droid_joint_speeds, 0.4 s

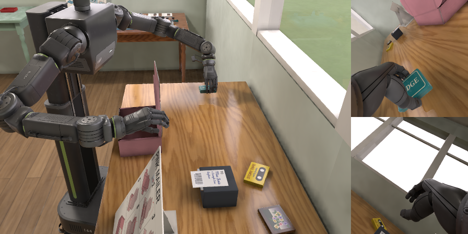R joints -31 65 33 100 151 -37 -75, 481 -421 1060, 61 48 -63, 58 27 76, 26, tips 12 20 105, 18 58 106, 3 59 105, -10 59 102, -23 61 92. L joints 56 55 -72 77 109 -56 -67, 529 278 840, 0 0 -100, -29 96 0, 51, tips 13 -7 105, 17 -71 105, 3 -71 105, -11 -71 102, -24 -88 85. Torso joints 741. Base. Camera 705 -1156 1567, -20 82 -53, 97 23 -1

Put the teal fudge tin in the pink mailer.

[0.00, 0.00, 0.00, 0.00, 0.00, 0.00, 0.00, 0.67, 0.000, 0.000, 0.000, 0.000, 0.000, 0.000, 0.000, 0.000, 0.000, 0.000, 0.000, 0.000, 0.000, 0.000, 0.000, 0.24, 0.14, 0.03, 0.24, 0.01, -0.19, 0.25, 0.55, 0.000, 0.000, 0.000, 0.000, 0.000, 0.000, 0.000, 0.000, 0.000, 0.000, 0.000, 0.000, 0.000, 0.000, 0.000, -0.001, 0.000, 0.000, 0.000]
